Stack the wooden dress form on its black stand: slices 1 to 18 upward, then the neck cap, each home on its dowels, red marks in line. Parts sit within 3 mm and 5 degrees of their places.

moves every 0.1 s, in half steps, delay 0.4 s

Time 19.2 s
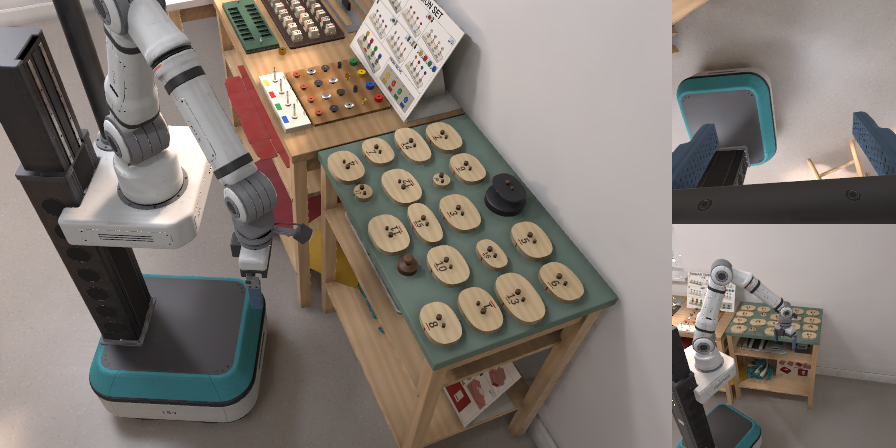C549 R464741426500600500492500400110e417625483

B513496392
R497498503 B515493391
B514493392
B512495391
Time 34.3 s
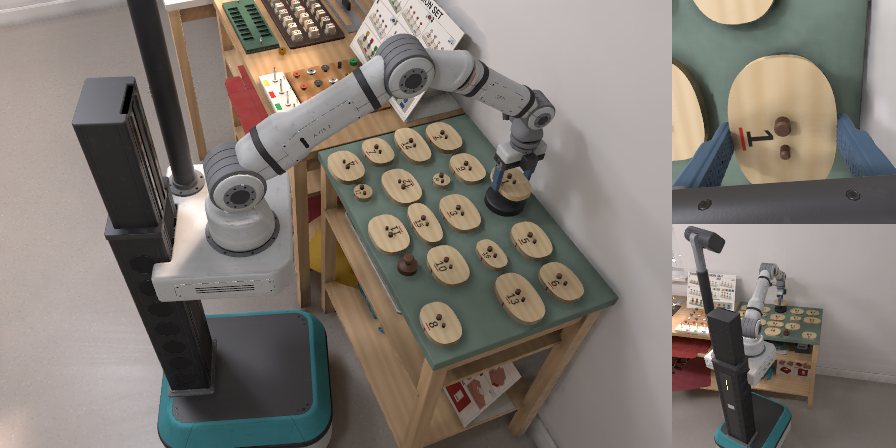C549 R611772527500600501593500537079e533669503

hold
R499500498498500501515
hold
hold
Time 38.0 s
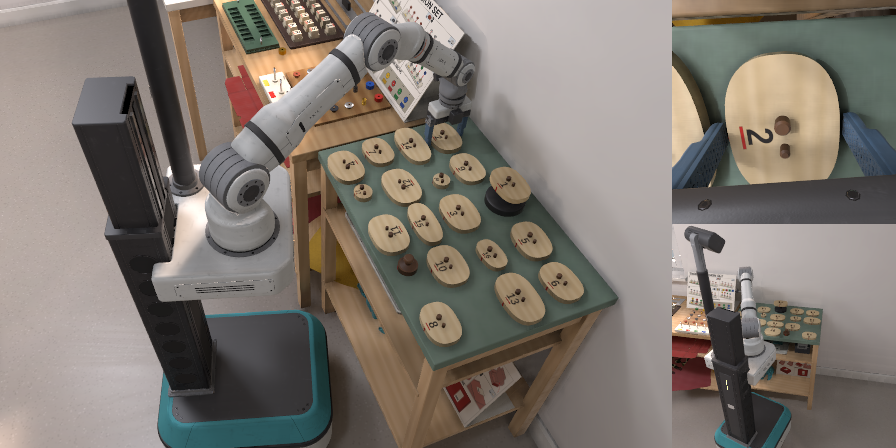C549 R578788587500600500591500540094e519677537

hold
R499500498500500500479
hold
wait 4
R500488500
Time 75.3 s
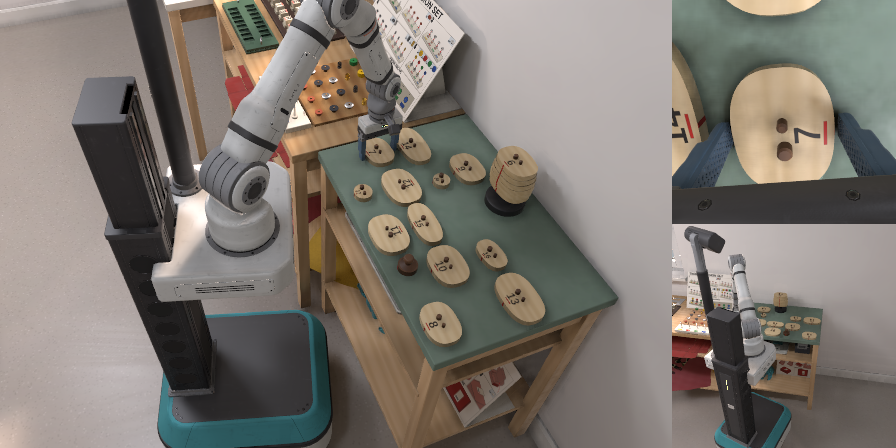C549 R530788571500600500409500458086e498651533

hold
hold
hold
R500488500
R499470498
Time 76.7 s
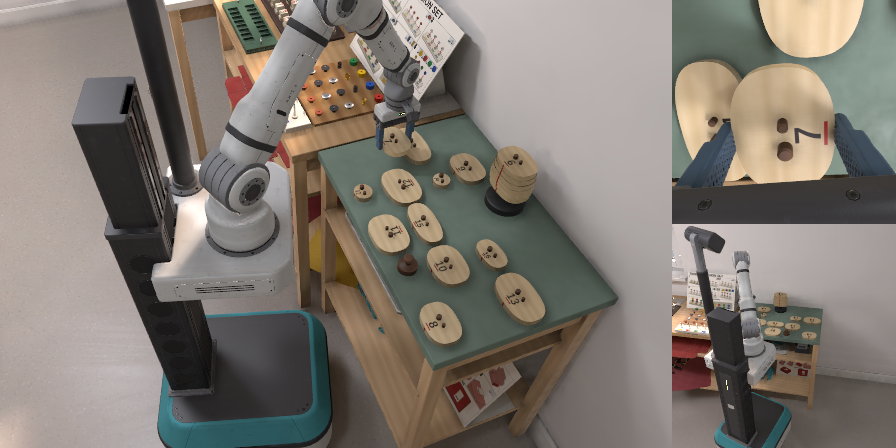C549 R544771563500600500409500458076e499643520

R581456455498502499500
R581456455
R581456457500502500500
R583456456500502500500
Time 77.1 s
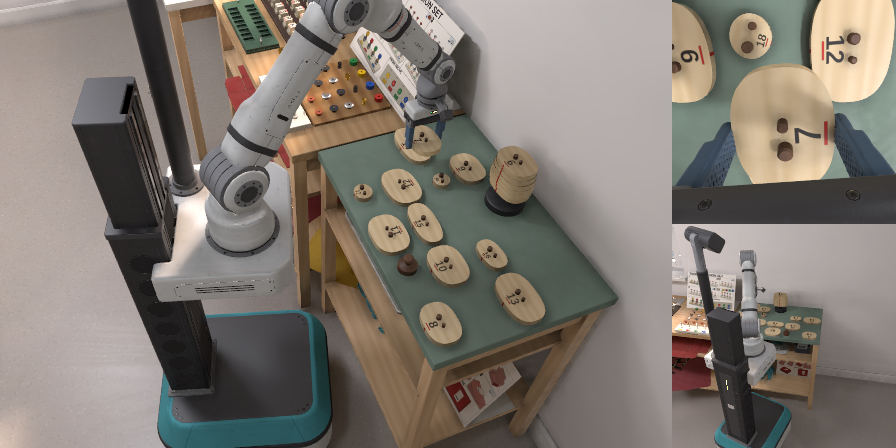C549 R562761554499600501409500459076e504643513

R583458454
R585464454499502498500
R587470453
R587482453500502500500
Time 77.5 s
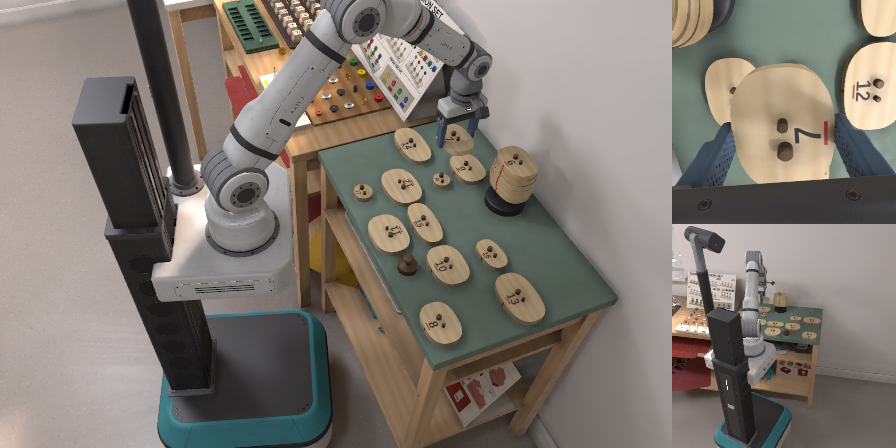C549 R580752544499600500408500461076e511645507

R585494454
R568506462500502500500
R540516479
R514516492
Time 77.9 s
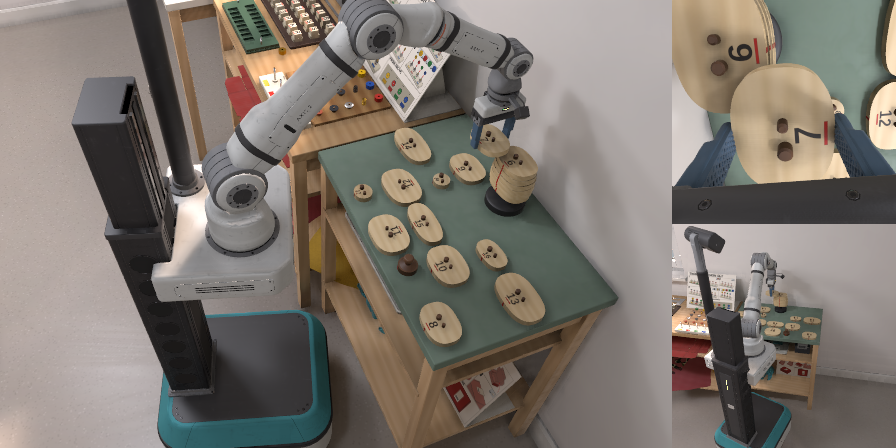C549 R599744534500600500408500462076e520652503

R502508499499500498500
hold
hold
R500506500
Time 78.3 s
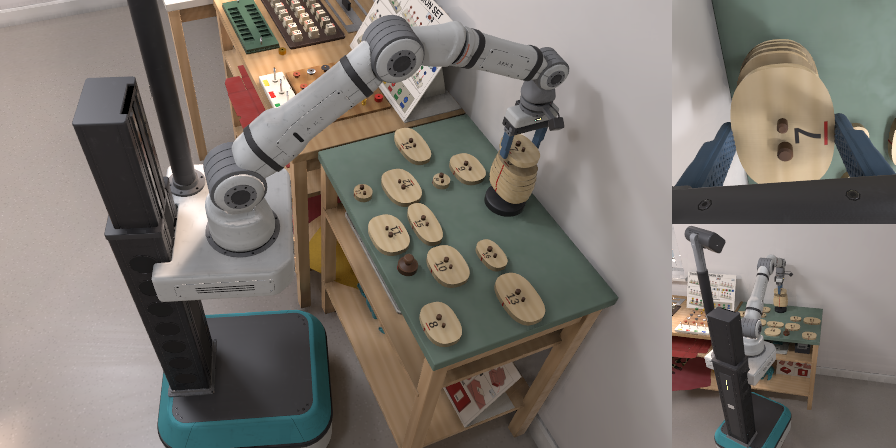C549 R611746528499600500407499463076e527660501

R500514500
R500518500
R500516500
R500512500
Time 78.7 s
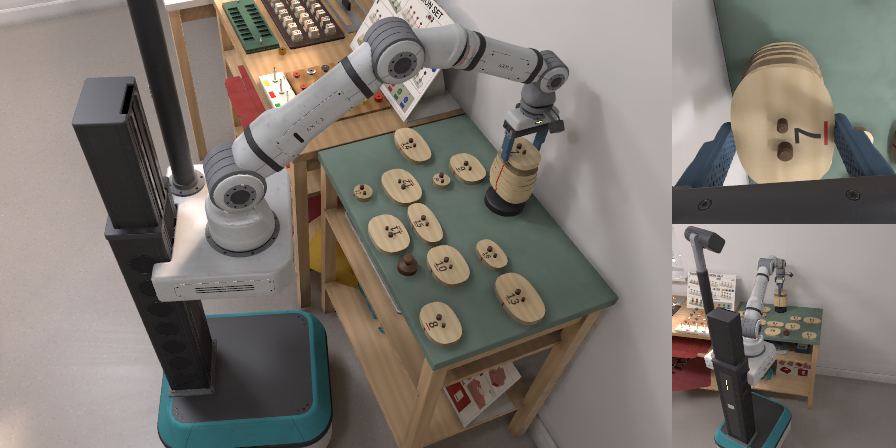C549 R611747528500600500407500463076e527660501

R498510501
R498506501
hold
R500502500
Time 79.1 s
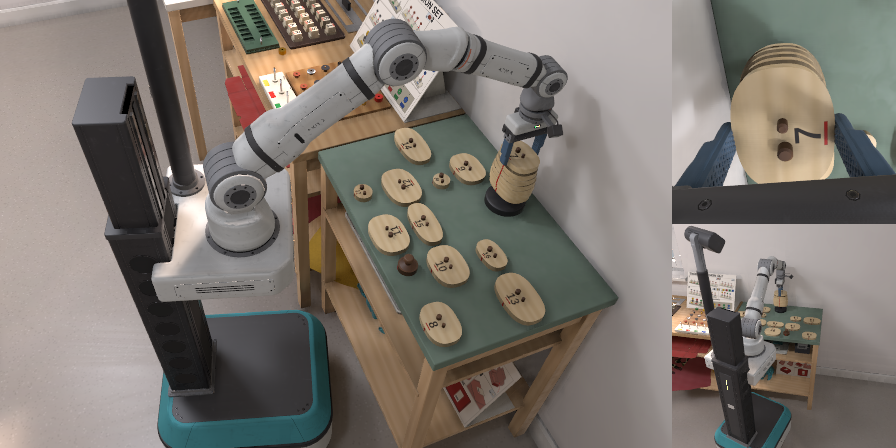C549 R611751527500600500407500463076e528661501

hold
R500502500500500500511
hold
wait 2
R500496500
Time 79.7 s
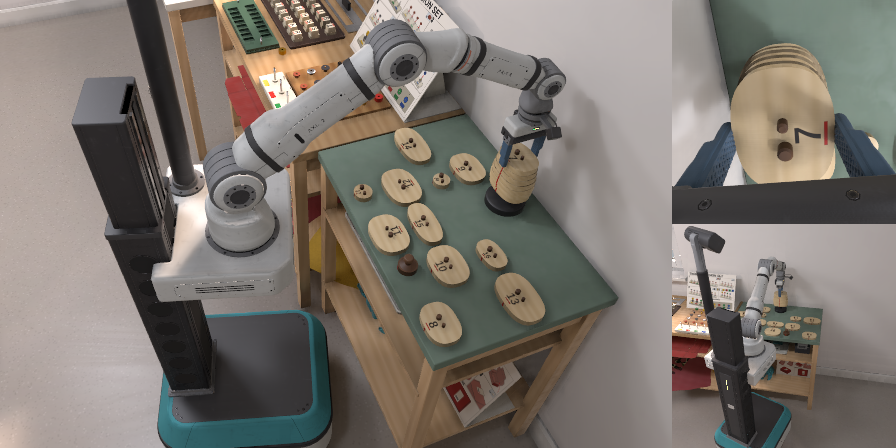C549 R611752528500600500407500463076e528661502

R500478500
R496460495
R485442475
R472438452
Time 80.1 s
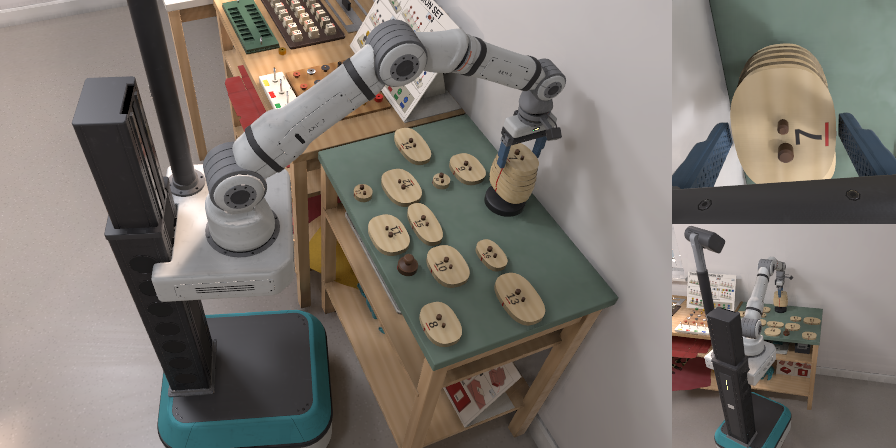C549 R611752528500600500407500463087e528661502

R459462426
R451492412
R449514406
R450524408500502500500
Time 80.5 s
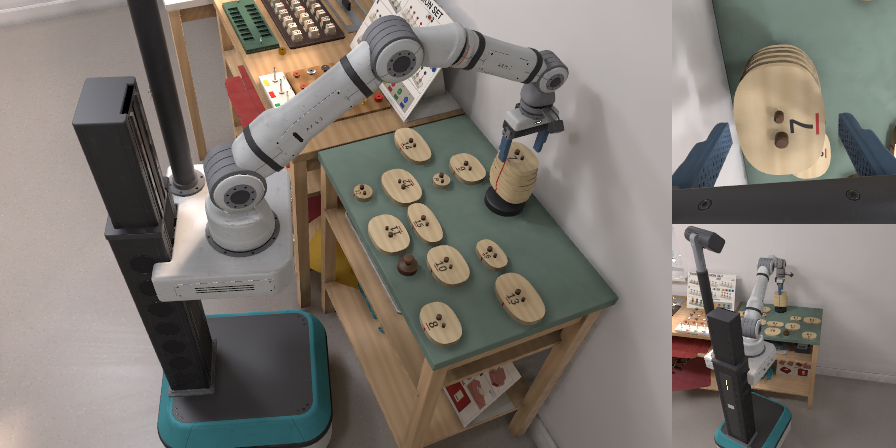C549 R609743524500600500407500463087e523654498

R450532410
R451536412
R451538412
R451538412
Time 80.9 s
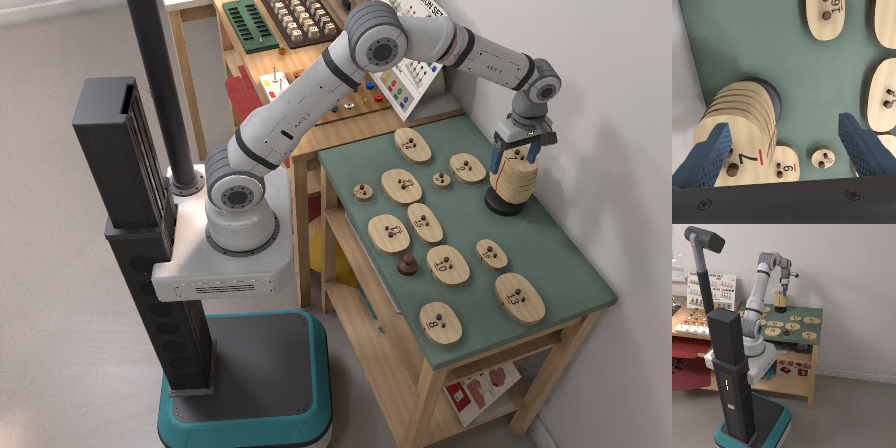C549 R599742505500600500407500463087e515643488

R451540412
R451540412
R451540414
R451540414
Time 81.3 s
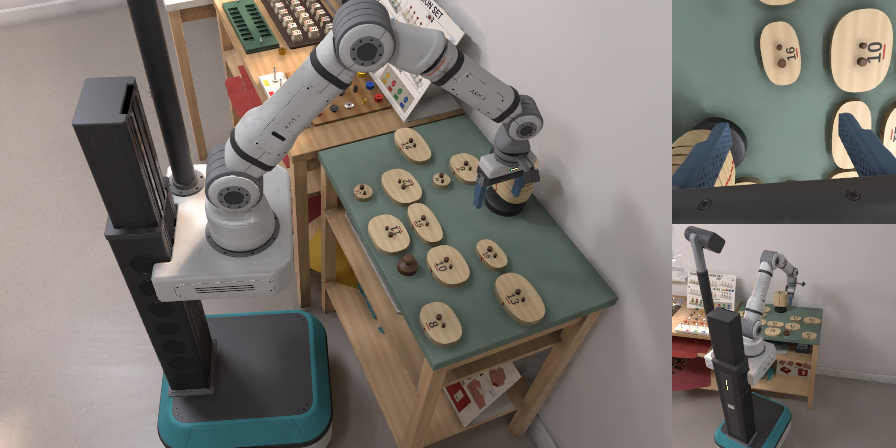C549 R588750486500600501407501464087e510639480

R451540412498502501500
R451538412
R451538412
R451540412
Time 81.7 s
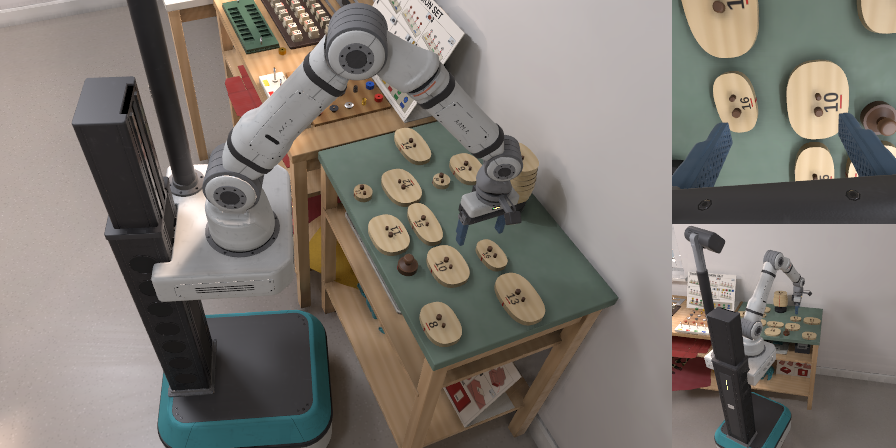C549 R577759467500600501407501464087e508638471

R454544415
R458544424
R472536450
R485528477
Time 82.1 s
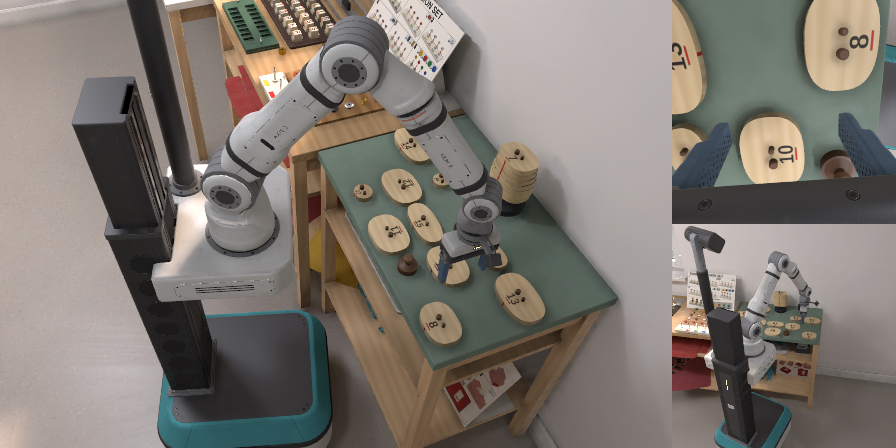C549 R567767448500600500407500465087e508639461

R496516495
hold
R500500500
hold
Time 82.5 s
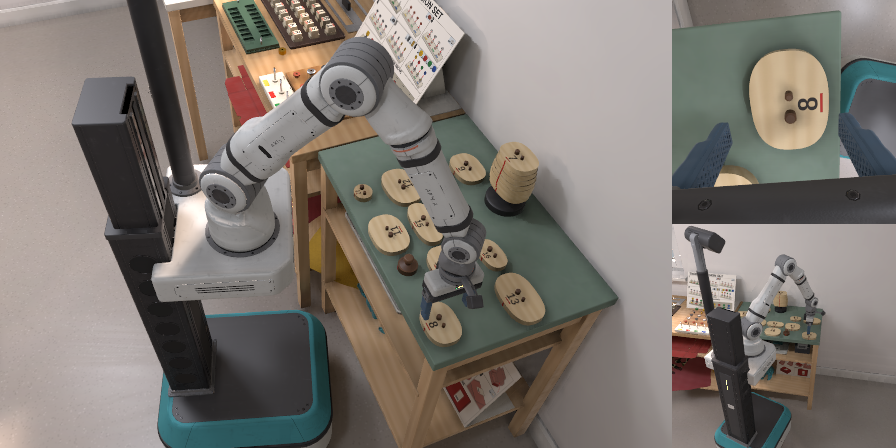C549 R559776434500600500406500465087e509642454

R500504500
R500520500
R498538501
R498542501
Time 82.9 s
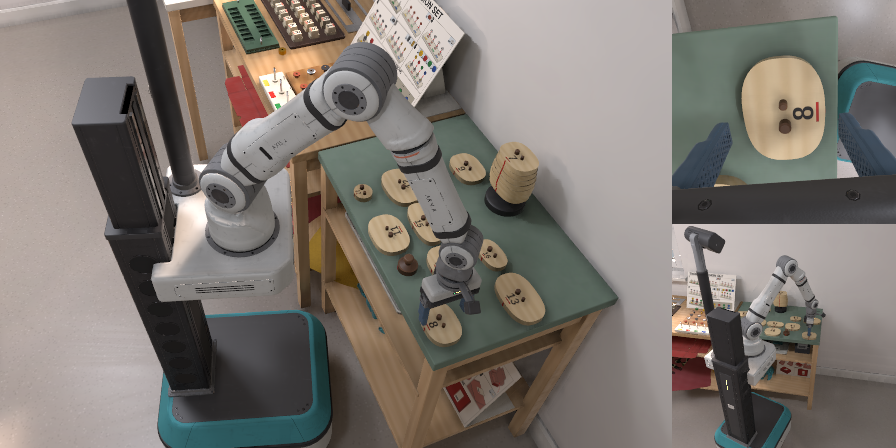C549 R559777434500600500407500465087e510642453

R500534500
R500524500
R500516500
hold
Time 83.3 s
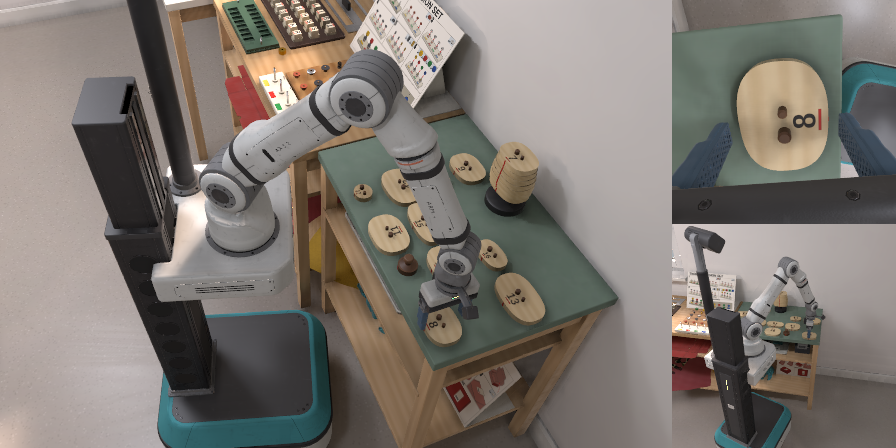C549 R559784434500600500406500465087e514646452

R500500500
hold
hold
R500500500500500500479
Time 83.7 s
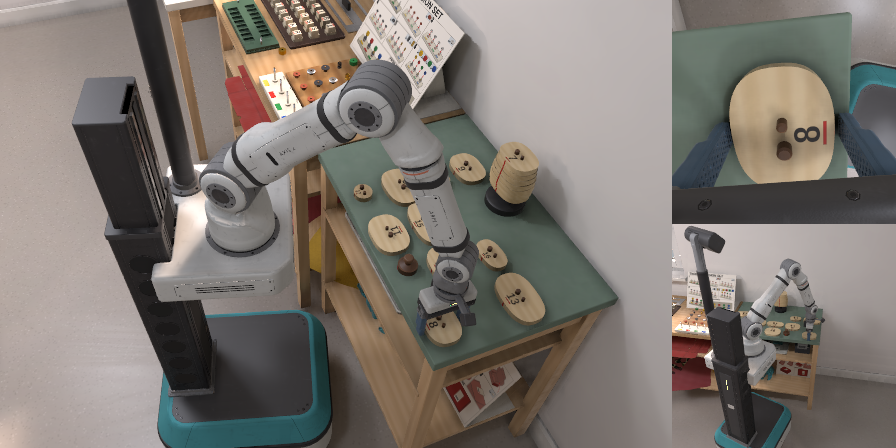C549 R559788434500600500406500465087e516648451

hold
hold
hold
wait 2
R500490500
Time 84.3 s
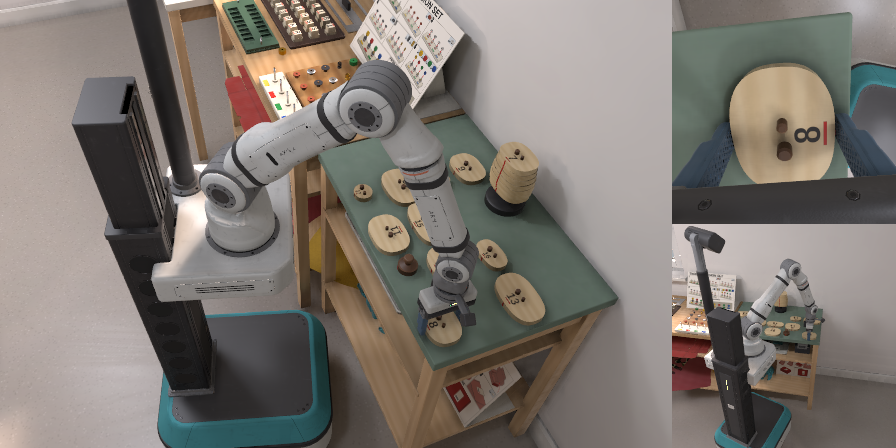C549 R559788434500600500406500465077e516648451

R500470500
R508450514
R522436542
R537434567
R543444579
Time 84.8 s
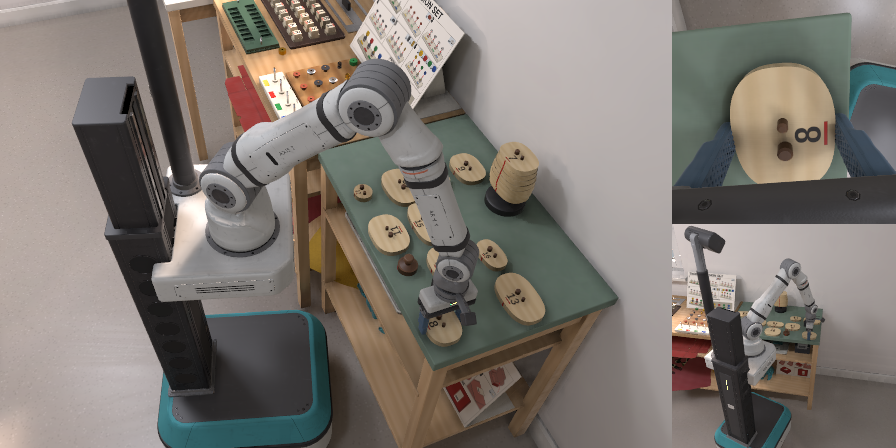C549 R559785434500600500406500465077e514647452

R546452583
R548456584
R549456586
R547454587
